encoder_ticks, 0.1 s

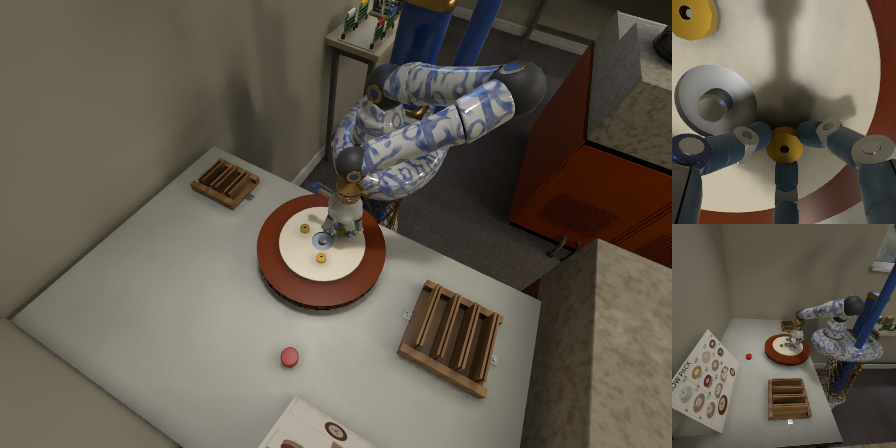R joints -71 60 -75 138 79 59 155, 362 46 86, 0 0 -100, -82 57 0, 22, tips 0 -19 146, 17 10 147, -15 11 147. Torso joints 580. Base. Camera 819 199 810, -53 -20 -82, -46 88 8
1240,2731,1195,3619,2946,2714,3813,22,0,-19,146,17,10,147,-15,11,147,580,0,0,2048

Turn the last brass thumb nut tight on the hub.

1233,2733,1182,3619,2939,2724,3800,24,0,-21,145,18,11,146,-17,11,146,580,0,0,2048
